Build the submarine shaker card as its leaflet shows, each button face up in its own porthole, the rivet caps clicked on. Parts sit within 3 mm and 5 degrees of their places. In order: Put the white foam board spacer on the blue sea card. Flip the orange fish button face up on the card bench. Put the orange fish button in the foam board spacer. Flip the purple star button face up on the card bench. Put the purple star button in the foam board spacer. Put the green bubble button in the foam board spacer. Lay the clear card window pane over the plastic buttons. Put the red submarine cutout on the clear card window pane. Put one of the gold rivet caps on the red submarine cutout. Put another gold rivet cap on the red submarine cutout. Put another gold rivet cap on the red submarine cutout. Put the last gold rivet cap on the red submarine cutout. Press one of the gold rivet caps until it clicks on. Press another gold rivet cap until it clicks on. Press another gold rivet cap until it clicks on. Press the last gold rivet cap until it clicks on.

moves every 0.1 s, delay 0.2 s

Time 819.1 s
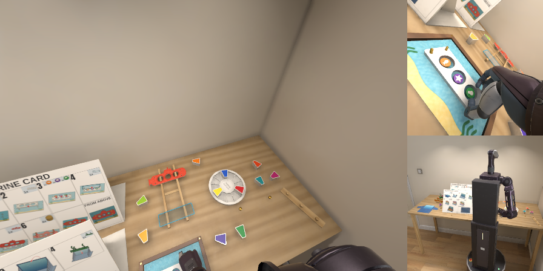C545 R485679260500600500443500582017t514518590i514559591m505537558r492534551l482534546e563624223

R499482500t500499500i500502501m500500502r500500501l500500501e503499502
R499483500t500498501m500500503l500499502
R499489500
Rl500500501
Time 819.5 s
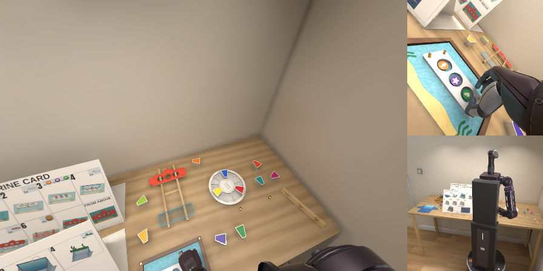C545 R485675260500600500443500582012t514522590i515556590m505537560r492534553l482533548e563624223

hold
hold
R499499500
R499498499
R499498499
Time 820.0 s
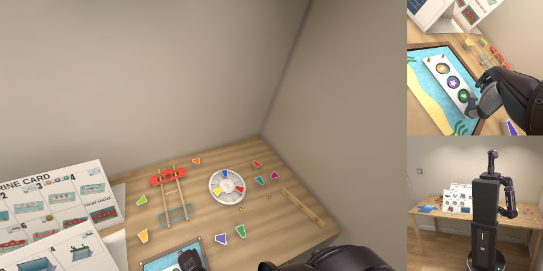C545 R485672260500600500443500582015t514520591i514559592m505537562r492534555l482533550e564624223

hold
hold
hold
Rt500499502i499502503
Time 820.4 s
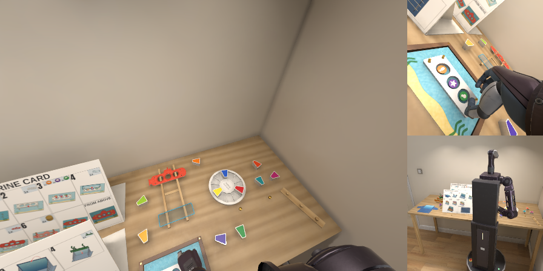C545 R485671260500600500443500582015t514520591i514559592m505537562r492534555l482533550e564623223

Rt500493508i498509510
Rt500484513i498520513
Rt499476511i499522509
Rt500481505i501517502
Rt499487500
Ri500504499
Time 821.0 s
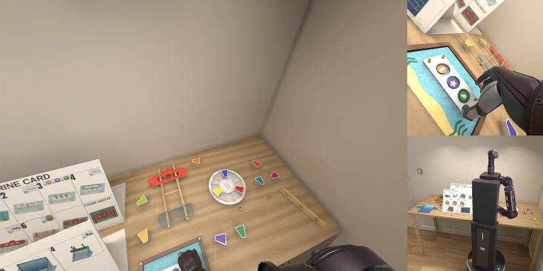C545 R485671260500600500443500582042t514504604i512579605m505537562r492534555l482533550e564623223

Rt499496499
hold
hold
R498494507499501502500t500502501i500498501
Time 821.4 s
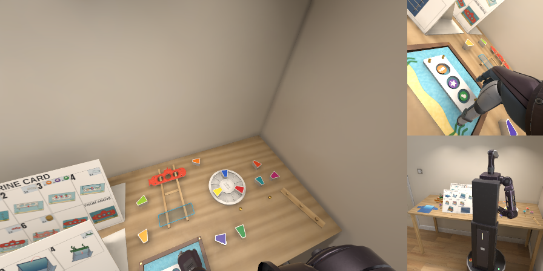C545 R485671260500600500443500582058t513491604i513586605m505537562r492534555l482533550e564623223

R496489515497502504500t500511501i500488501
R493490529496504508500t500512501
R489495541494507511500t500510501i500490500
R488497547493508512500t500506500i500497500
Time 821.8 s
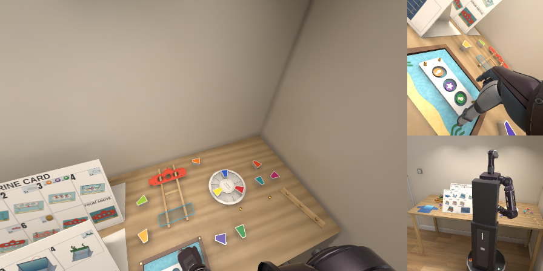C545 R484669263497600499444500583055t513493604i512583606m505537562r492534555l482533550e564624225

R488497548493508513500t500504499i500498500
R488497546494508513500i500501500e496505533
R488497546494508513500t500498500i500494500m500500499l500500499e495504532
R489497543494507512500t500501500i500499500m499500500l501500500e493502528
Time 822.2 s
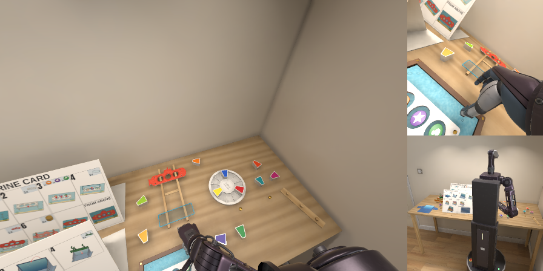C545 R480667280480598491453499588038t513504605i512574606m505537562r492534555l482533550e561627236

R490497538494507511500t500502500i500498500e493501523
R493498528496505508500t500502500i500502500m500500501l500500501
R495499519498504505500t500499500i500498500
R497500509499502503500t500504500i501494500m501500498r500500498l500500498
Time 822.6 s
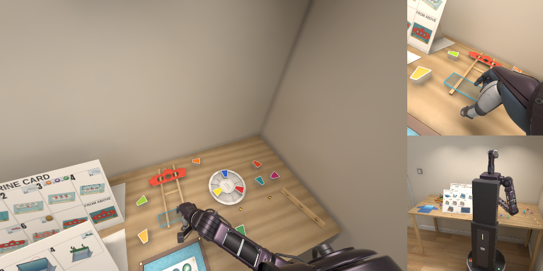C546 R475666297462591485463500593036t513505605i512571606m505537562r492534555l483533550e559628248

R498500503t500500499i500499500m500500499r499500500l500500499
Ri500503500m500499500r500500501
Rt500499500m500500501l500500501
hold
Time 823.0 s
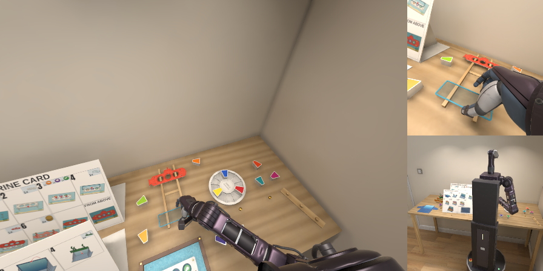C545 R474666303457589485466500594032t513507605i513568606m505537561r492534554l482533549e558628251

hold
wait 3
R495508502
R490515505
R489518505
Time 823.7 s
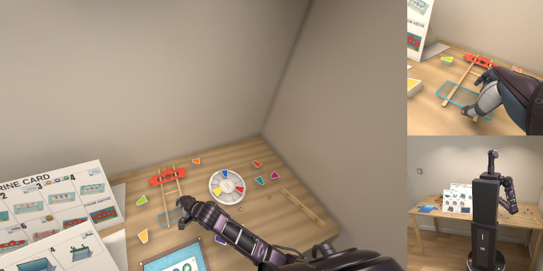C545 R474666302457589485466500594035t513506605i513572606m505537562r492534556l482533550e558628251

R492517504
R496514502
R498512501
R499507500
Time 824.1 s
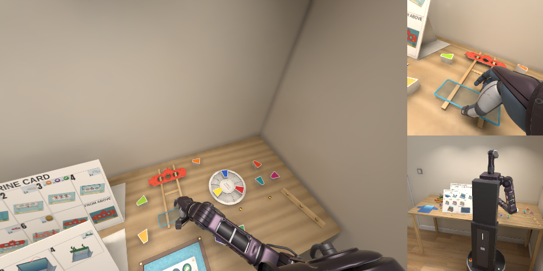C546 R470672304457589484466500594035t513506605i513572606m505537562r492534556l482533550e554629252

hold
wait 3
Rt500504500i500496500
hold
Rt500504500i500496500
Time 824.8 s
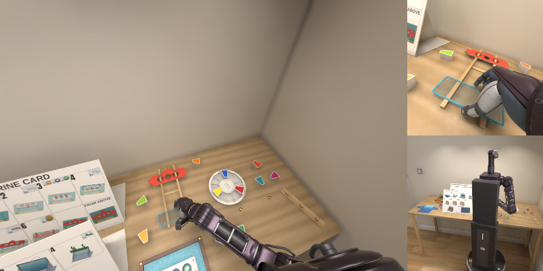C545 R470675304457589485466500594035t513506605i513572606m505537562r492534556l482533550e553629252

Rt500504500i500496500
Ri500495500
Rt500504500i500495500
Rt500504500i500494500
